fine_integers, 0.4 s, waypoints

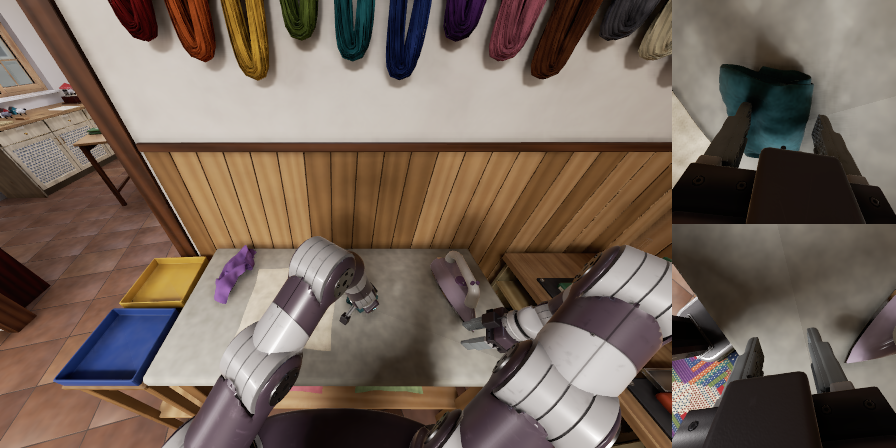R 349 -383 962, 23 45 -86, 89 -46 -1, 50. L 504 -105 903, 48 -16 -86, -74 -61 -29, 68. Base. Camera 50 -2 1621, 77 0 -63, 0 -100 0
34855,-38307,96244,-23901,-14419,-6417,4957,50429,-10470,90290,-26325,13553,-7892,6792,0,0,0

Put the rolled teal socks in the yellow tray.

34821,-38345,96239,-23900,-14419,-6416,4957,50530,-10599,89238,-26372,13565,-7734,6788,7,10,0
